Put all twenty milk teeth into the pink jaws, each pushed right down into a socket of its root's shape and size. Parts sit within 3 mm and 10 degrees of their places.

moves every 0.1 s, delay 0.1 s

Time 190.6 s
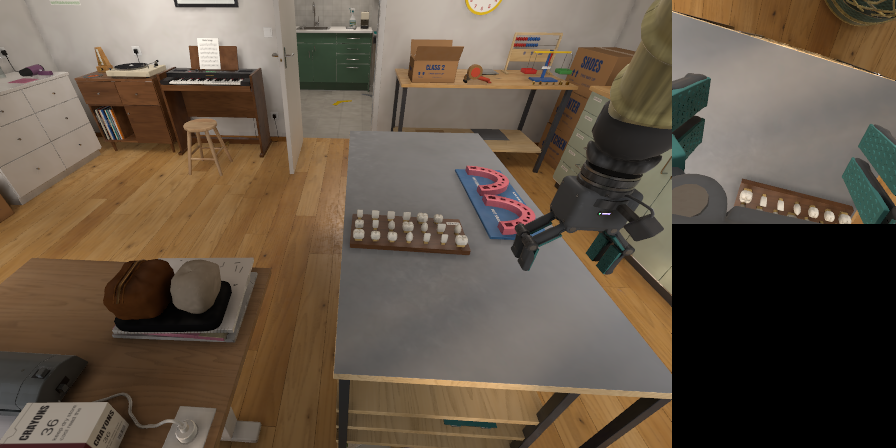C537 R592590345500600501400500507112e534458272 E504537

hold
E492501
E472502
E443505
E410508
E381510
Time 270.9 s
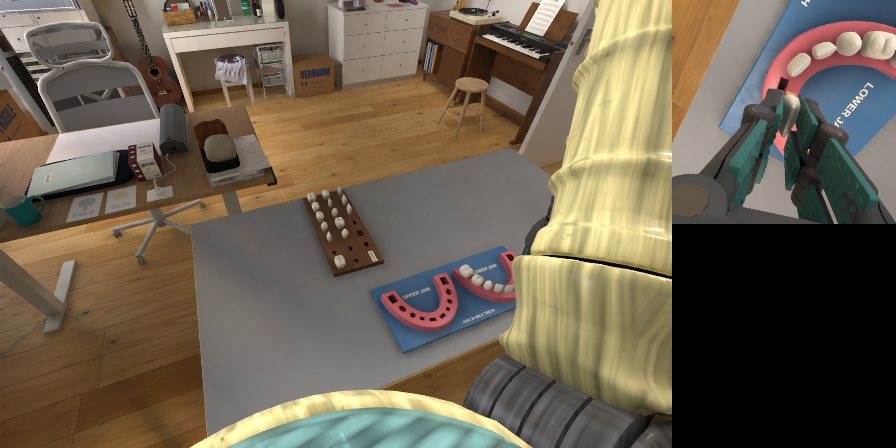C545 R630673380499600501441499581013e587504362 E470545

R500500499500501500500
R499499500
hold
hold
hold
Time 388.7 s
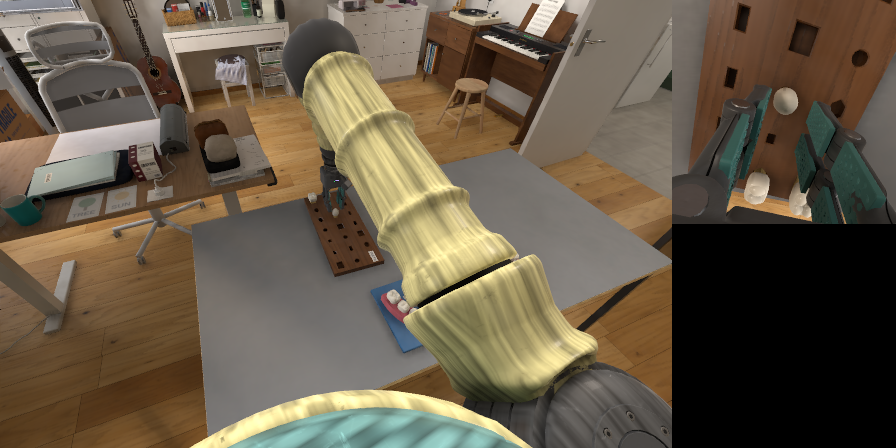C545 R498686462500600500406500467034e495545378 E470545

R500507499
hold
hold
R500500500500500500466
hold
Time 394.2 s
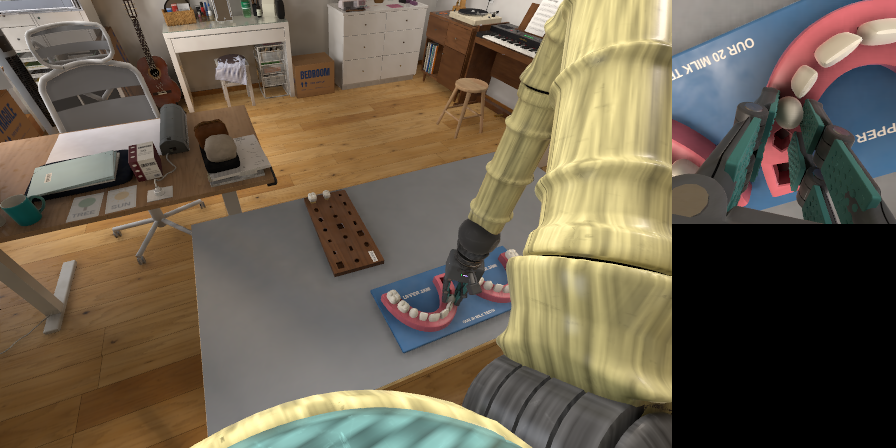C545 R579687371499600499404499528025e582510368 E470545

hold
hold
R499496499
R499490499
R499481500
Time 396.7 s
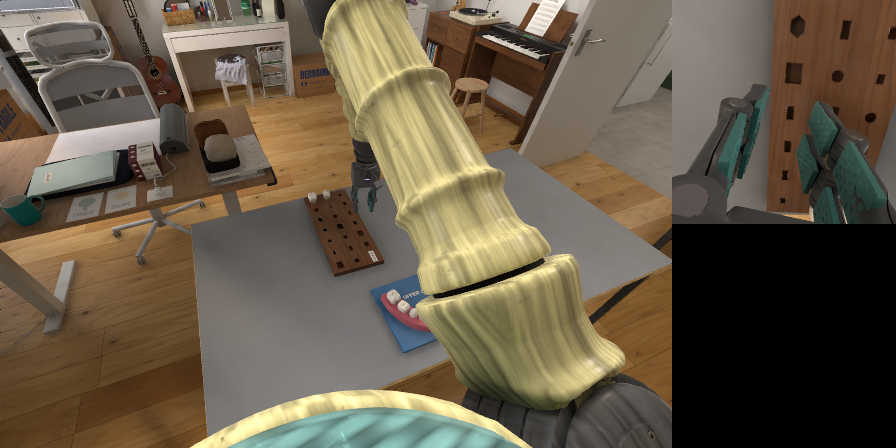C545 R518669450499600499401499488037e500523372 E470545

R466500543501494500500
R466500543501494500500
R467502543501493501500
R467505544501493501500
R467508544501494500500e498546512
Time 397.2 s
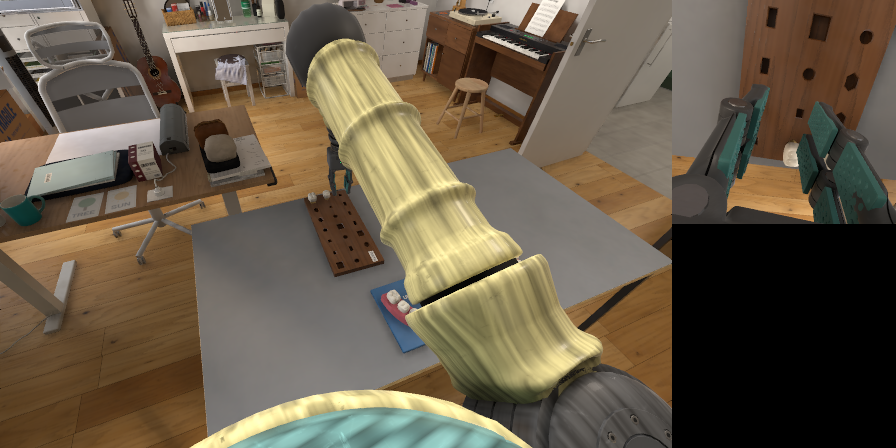C545 R498671476500600499403500475037e496542378 E470545

R471512538501495500500e499548511
R477516529501495501500e502545510
R486517519502495501500
R494515510
R498510503
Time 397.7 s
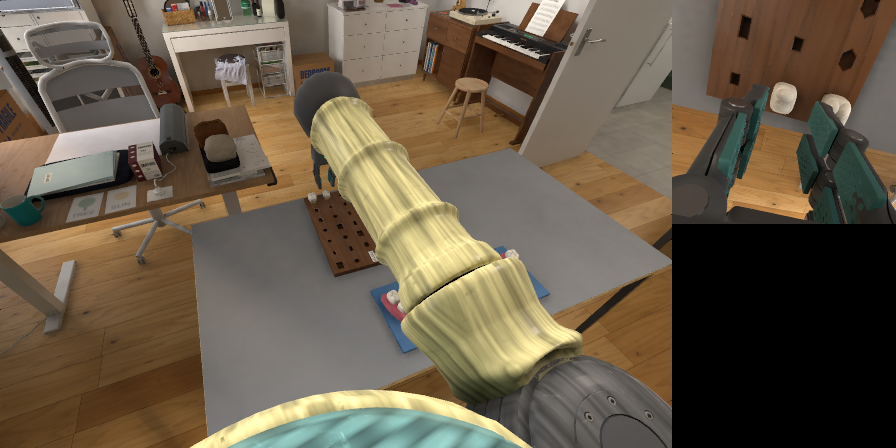C545 R489679487500600500405500468037e496563382 E470545

R500504501
hold
R501500499500499500500
hold
R500499500500500500500
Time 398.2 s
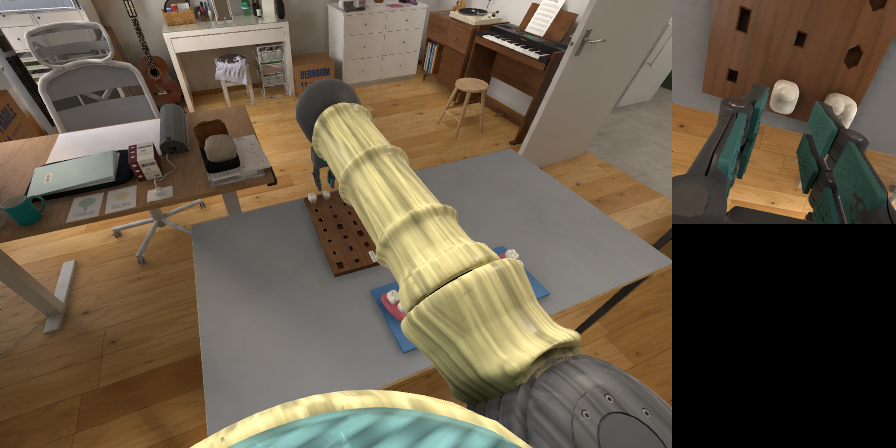C545 R490679487500600500406500467037e497564382 E470545

R500506500
R501518500
R502525500
R501520501
R500511500
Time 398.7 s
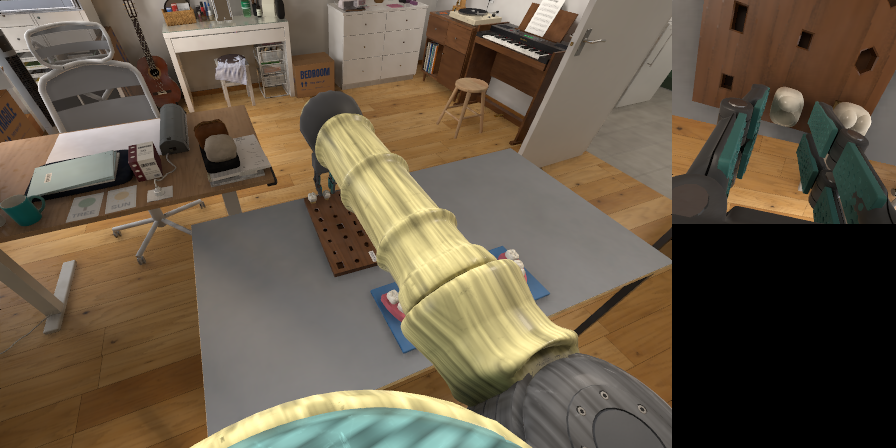C545 R490688488500600500405500467037e498571383 E470545

R499503500
hold
hold
R500500499500500500463
R500499499
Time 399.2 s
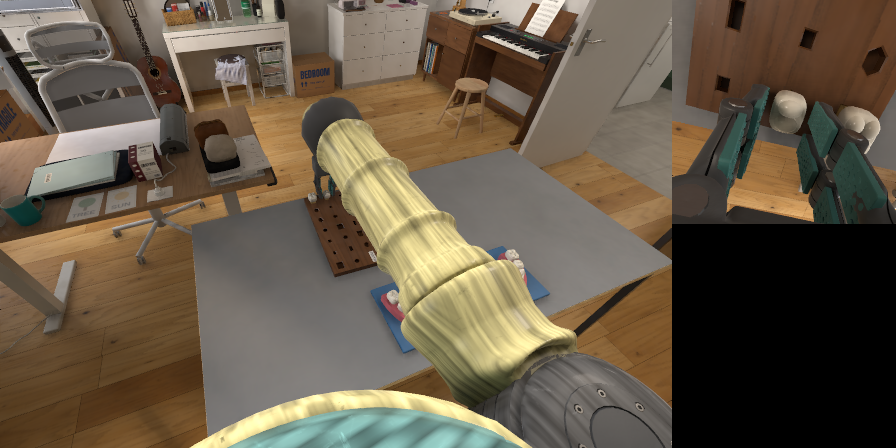C545 R490689488500600500405500467033e498572383 E470545

hold
hold
hold
hold
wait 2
R500493500
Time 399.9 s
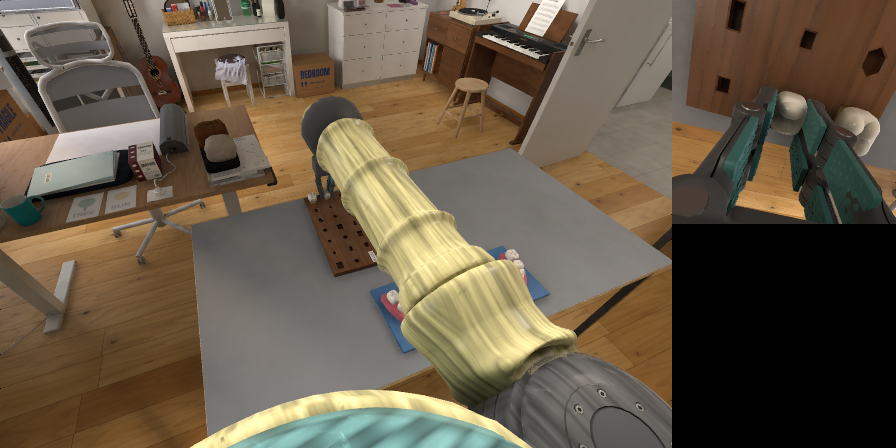C545 R490689488500600500405500467023e498572383 E470545

R500485500
R499473500
R501465498
R508460489500501499500
R517461479500503499500e492448489
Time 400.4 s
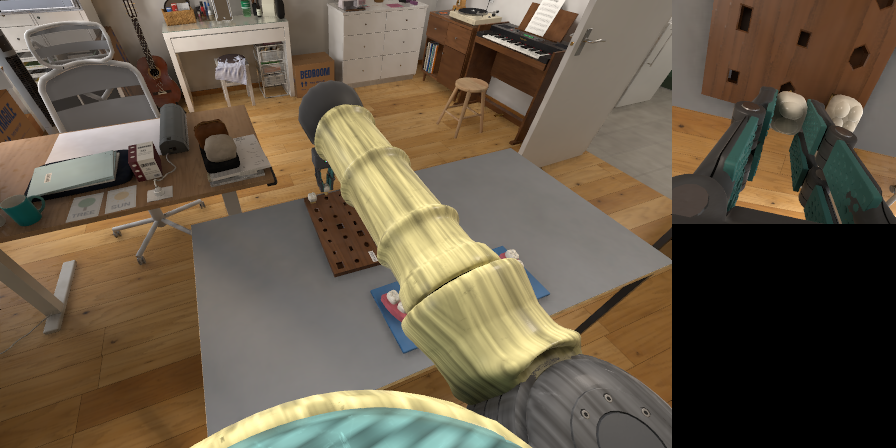C545 R491677487500600501405500468023e497558382 E470545

R525470469499504500500e496447487
R531482462499504500500e501451487
R533492459499504500500e505456488
R534496458499504500500e506462489
R534498458499504499500e509467491
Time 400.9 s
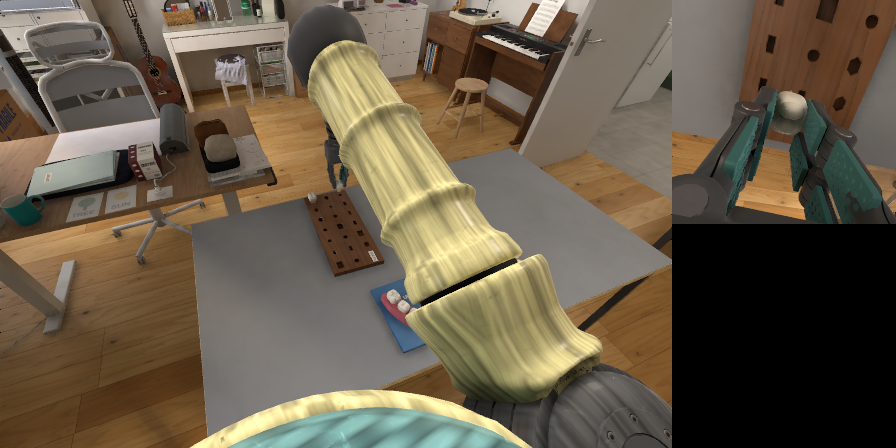C545 R505666469499600501403500474023e498531375 E470545

R535499458499504499500e512470492
R535499457499504500500e514471492
R535500457499504500500
R534500458499503500500
R534499458499503500500
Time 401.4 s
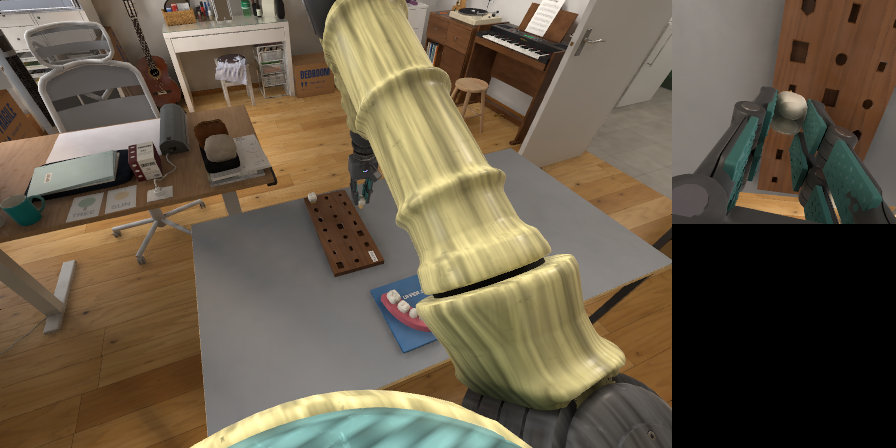C545 R524666446499600501402499481023e507516371 E470545

R534499458499504500500
R535499458500504499500e522480494
R534499458500504499500e523481494
R534499458499504500500e527482495
R534499459499504500500
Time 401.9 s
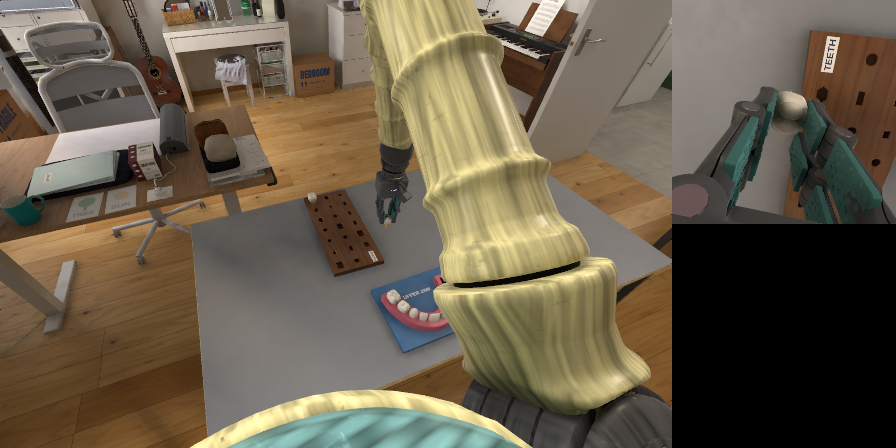C545 R544666421499600501401499489023e522504368 E470545

R535500459499504500500
R535499458500504500500
R534499458500503499500
R534500458499504499500
R534501458499504500500
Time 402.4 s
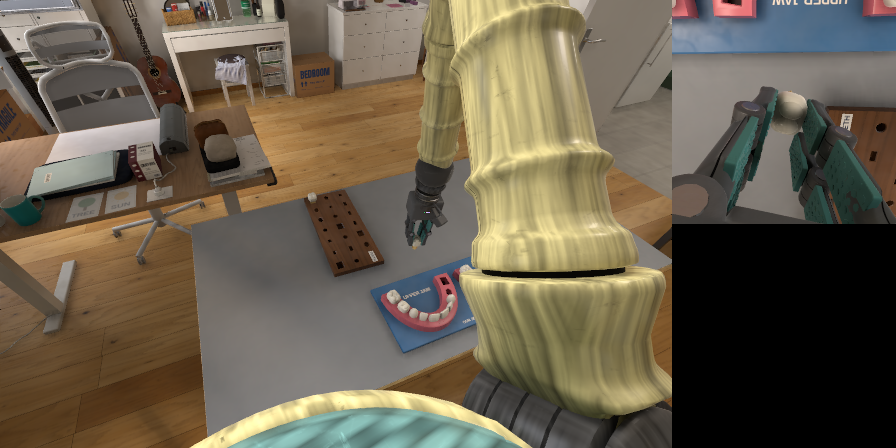C545 R561666401499600501400499495023e543496364 E470545

R534503459499504500500
R533506460500504500500
R527510466500503499500
R519512475499503499500
R511511485
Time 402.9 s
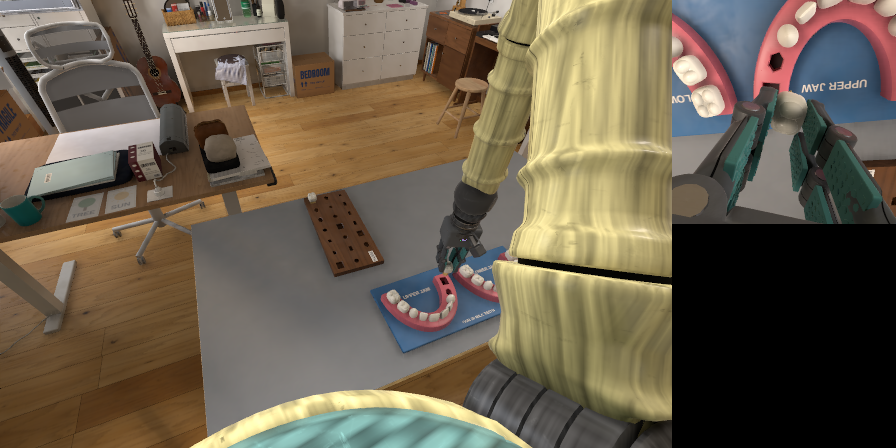C545 R578670380499600500400499502023e566495362 E470545

R505509494500501500500
R502505498
hold
R499500499
hold
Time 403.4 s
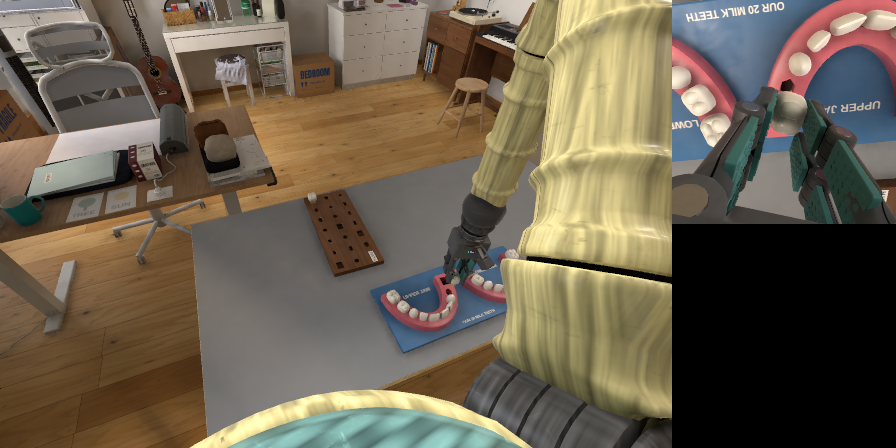C545 R579673378499600500400499503023e571497362 E470545

R499502500
R500513499499500500500
R500524498498500499500
R500525499
R500520500500500500500
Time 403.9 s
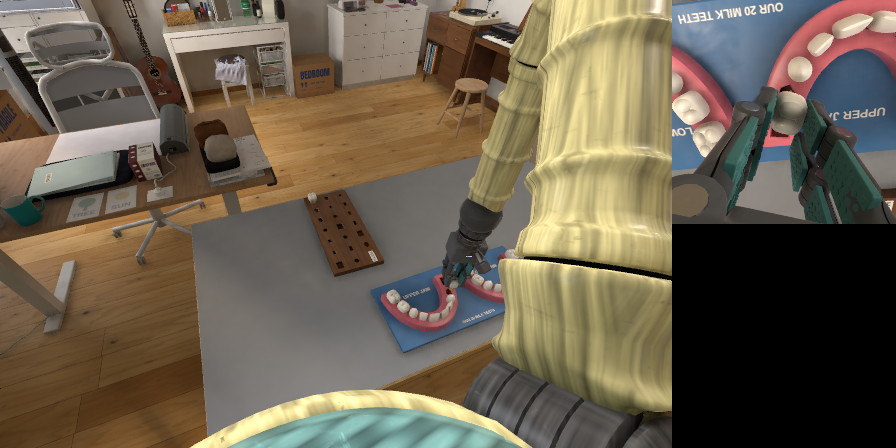C545 R579680378500600498400500503023e571505367 E470545

R500516499
R500514499
R499509499
R499504499
hold
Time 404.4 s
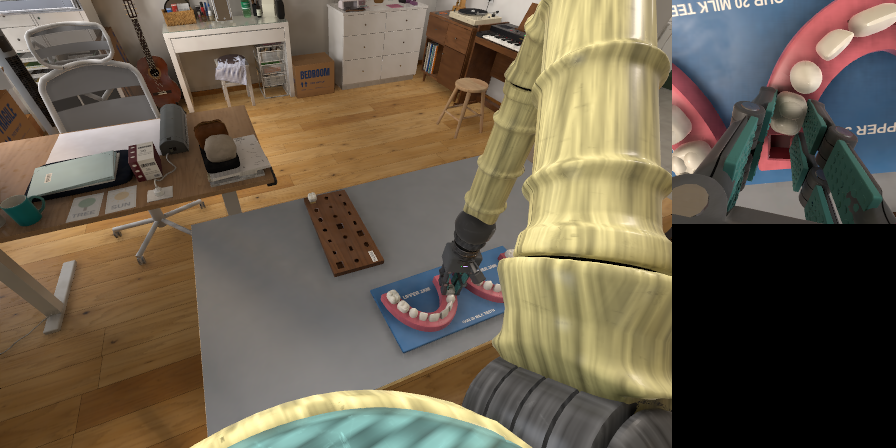C545 R579687378499600499400499503023e575510370 E470545

hold
R500502499500500500510
R500502499500500500509
hold
hold
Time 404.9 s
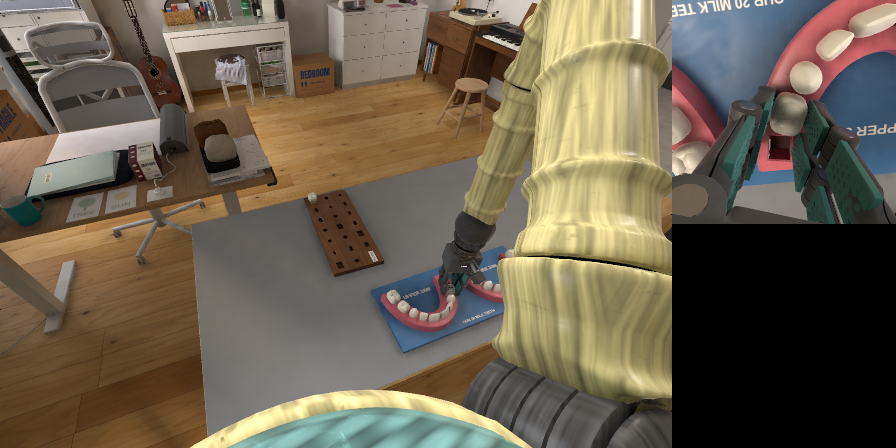C545 R579688378499600499400499503033e576511370 E470545

R499496500
R499489500
R499481500
R499474499
R493470506500499500510
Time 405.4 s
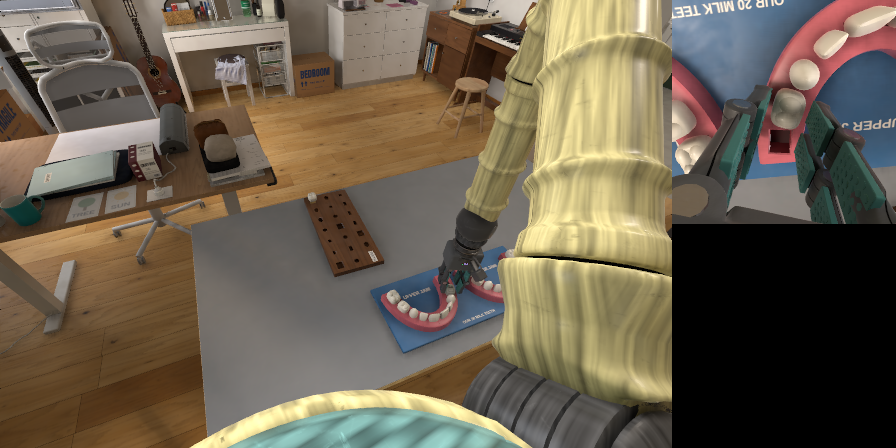C545 R579682378499600499400499503033e572504367 E470545

R481470519500498500500e454476492
R470476530500497500500e441484498
R463485536500496499500e441495503
R461493539500496500500e446503505
R461498539500496500500e451509506
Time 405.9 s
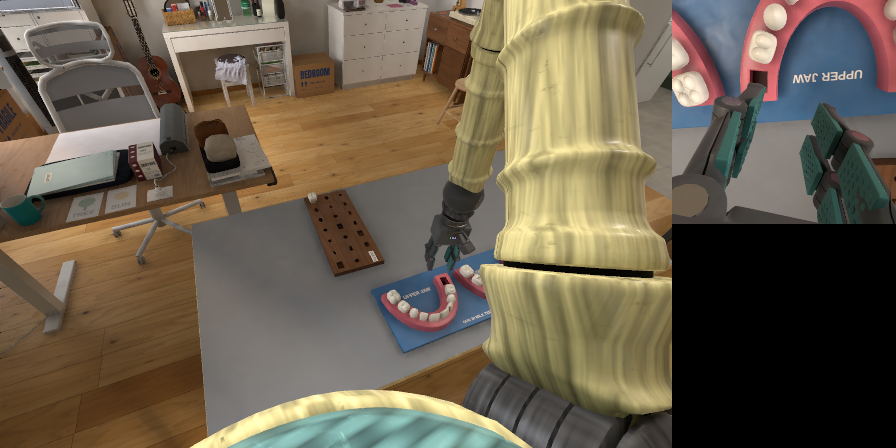C545 R567670391500600499400500498043e545498366 E470545

R461500539500496500500e455511506
R460500540501496500500e458512505
R461500539501496501500e460514504
R461500538501496501500e462515503
R462500539501497500500e465516502
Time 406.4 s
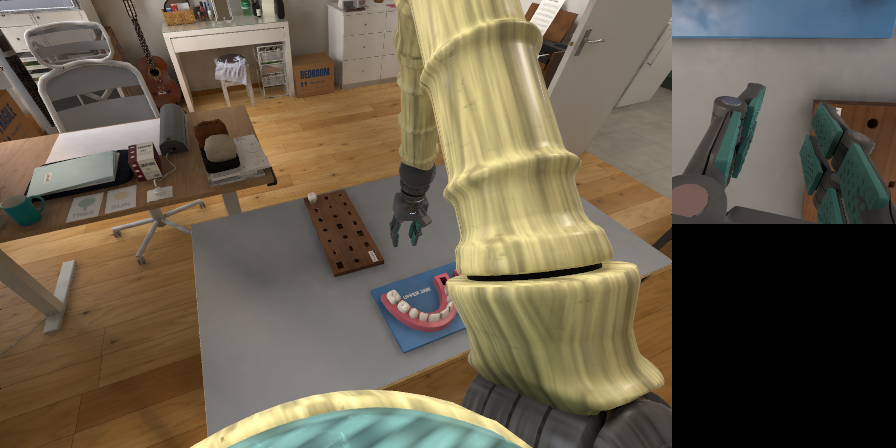C545 R543670415500600499400500490043e520505368 E470545

R461500539500497500500e467517502
R461500539500496500500e469519502
R461500539501496501500e471520502
R461500539501496501500e474521503
R461500539501496500500
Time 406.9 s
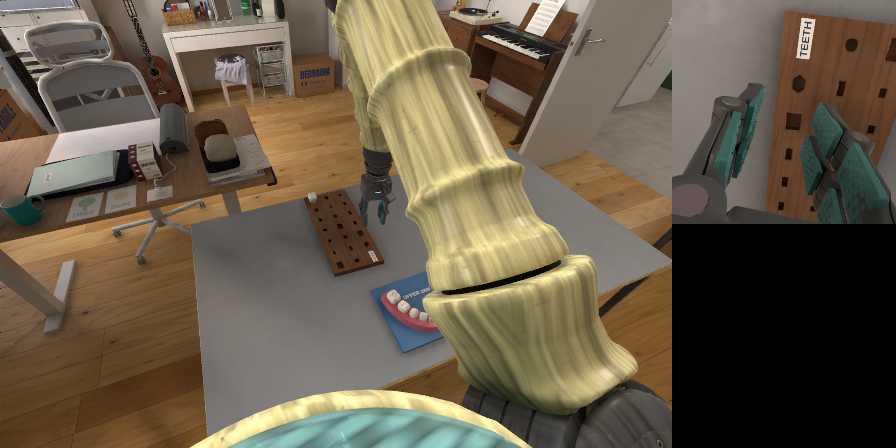C545 R522669436500600499401500483043e503515369 E470545

R462501539501497500500
R461501539501497500500
R462500539501496501500
R461500539501496501500e484528505
R462501539501496500500
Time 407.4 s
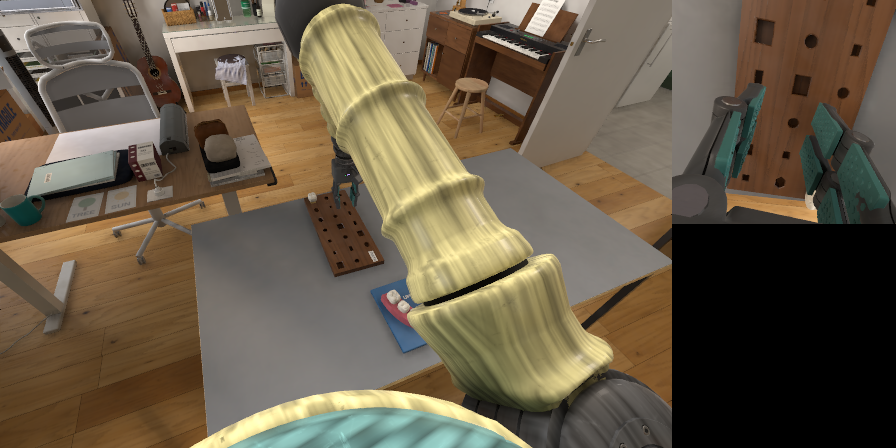C545 R502670458500600499403500477043e492530372 E470545

R461502539501496500500
R462504539501496500500
R463508538501497501500
R467512534501497501500
R474516527501497501500
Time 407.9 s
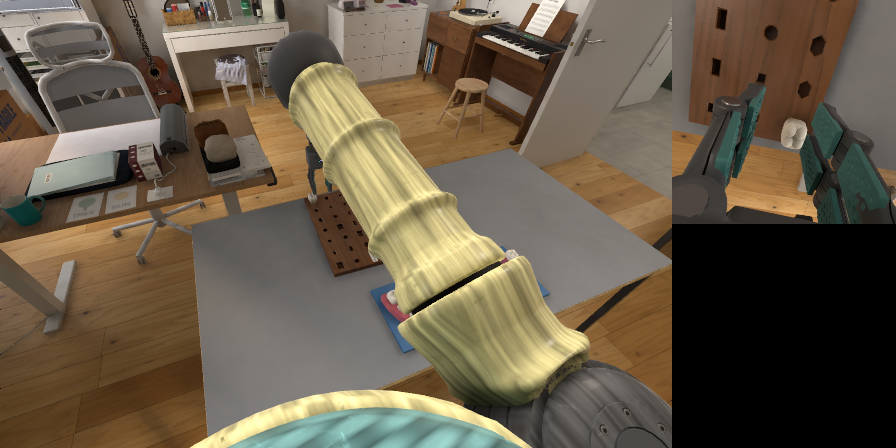C545 R481673478501600499405500470043e489552377 E470545

R483517518501497501500
R493516509
R499510503501499500500
hold
hold
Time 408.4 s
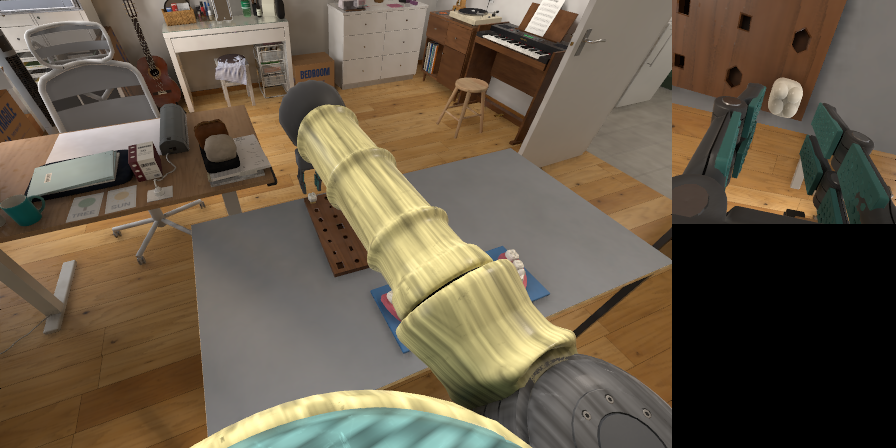C545 R476679483501600500406500467043e490564379 E470545

R500500499
hold
hold
R501512501e499512500
R501523501501501501500
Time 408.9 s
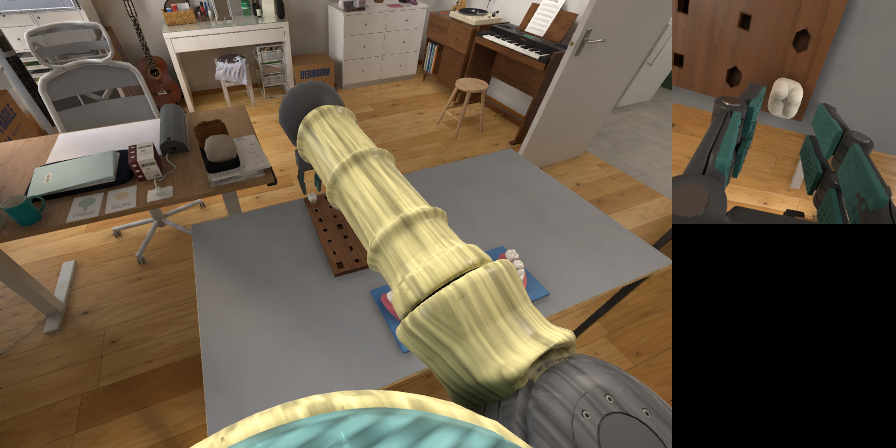C545 R477681484500600500405500467043e489566380 E470545

R501525501
R500517501
R500507499
hold
hold
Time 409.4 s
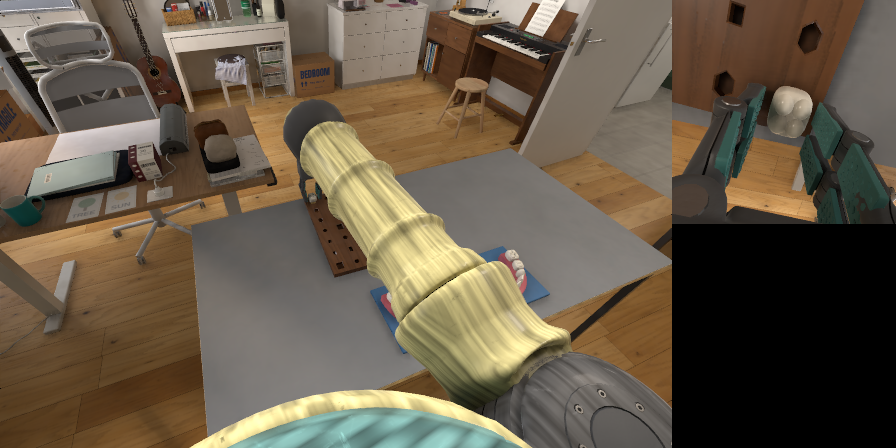C545 R477689484500600501405500468043e490572380 E470545

R500500500500500500460
R500501500500500500460
R500500500500500500461
hold
hold
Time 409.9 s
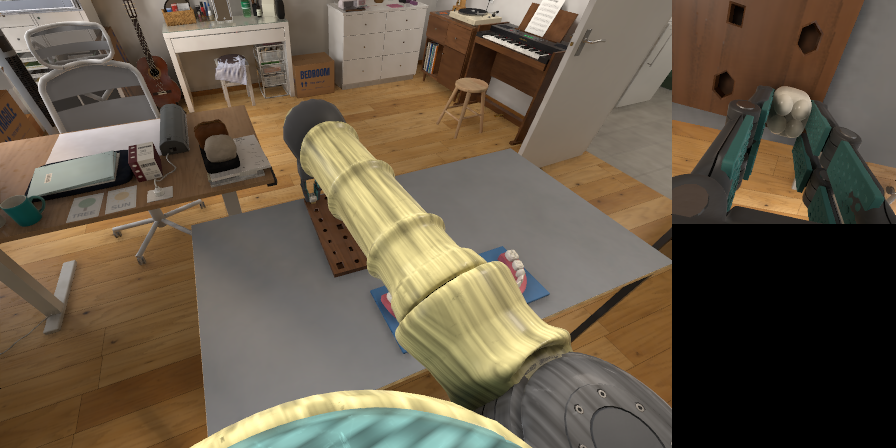C545 R477689484499600501405500468028e490572380 E470545

hold
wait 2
R500493499
R500485499
R499473500
R501465499
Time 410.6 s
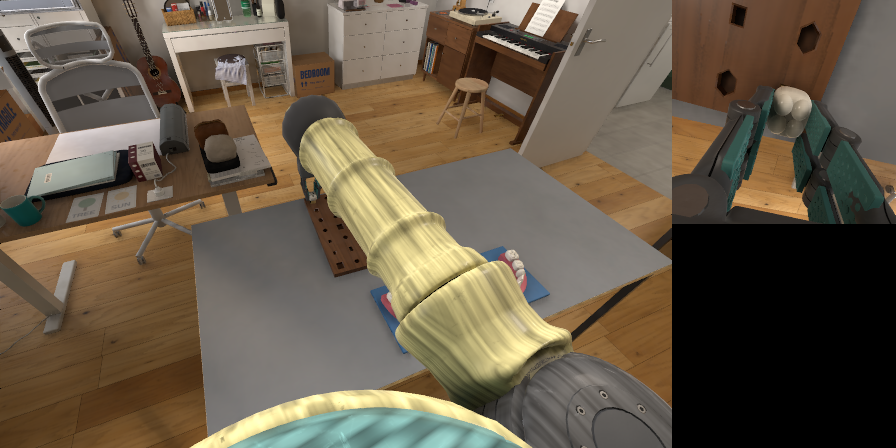C545 R477685483499600501405500468028e490567380 E470545

R509460491
R518461482499501499500
R528470473e499449487
R535482467500501500500e501453488
R538491464500501500500
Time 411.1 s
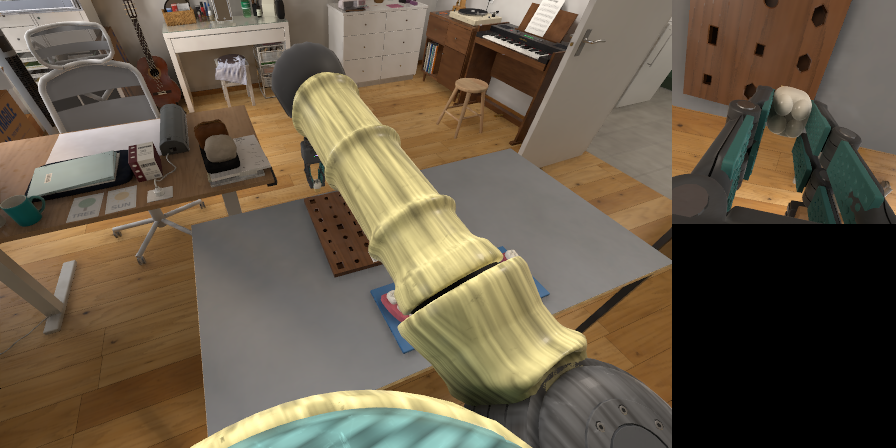C545 R486667475500600501405500469028e490541375 E470545

R539494464499501499500
R539498463499502499500
R539499464
R539500463499501500500e517473495
R539500463499501500500e518475495
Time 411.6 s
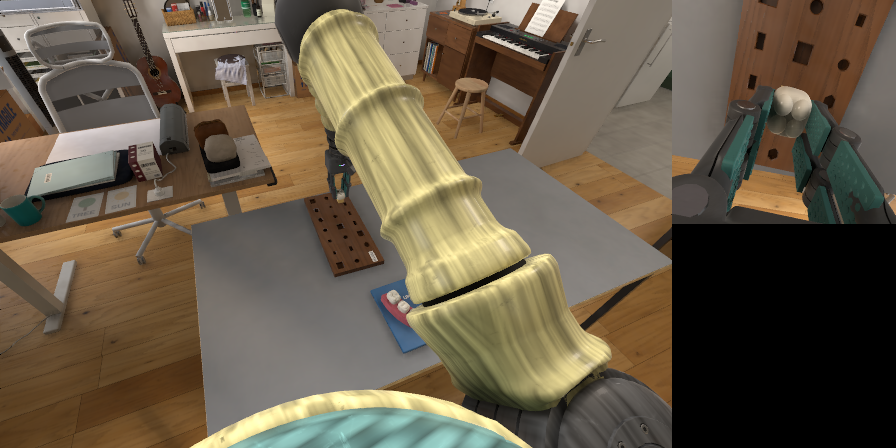C545 R507666455500600501404500471028e497522371 E470545

R539499463
R539499464499501500500
R538499464499502500500
R539500463
R539499463500501499500e526481496
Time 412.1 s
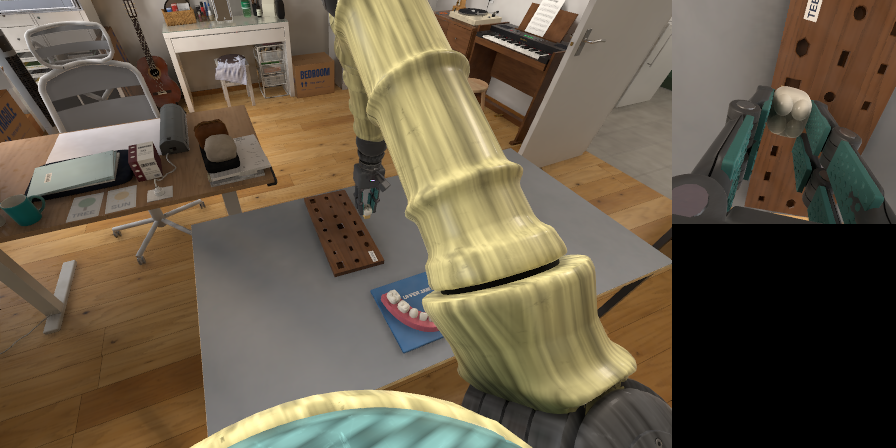C545 R528666436499600501404499473028e512509369 E470545

R539499463500501499500e527483496
R538499464e531484497
R538499464499501500500e535485497
R539499463499502500500e537486496
R539499463e538487495
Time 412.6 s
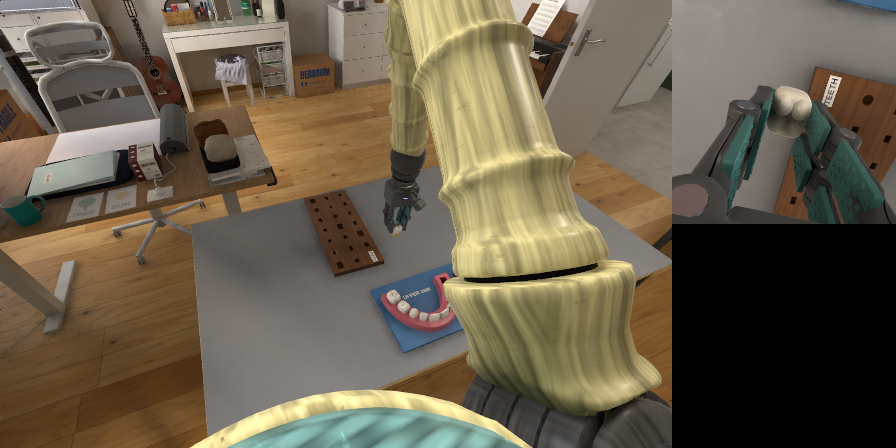C545 R551666414499600501403499476028e531500367 E470545

R539500463500501500500e539488495
R538501463500501500500e541491495
R539503464499502499500e543494495
R537506465e542497496
R531510471e537502498
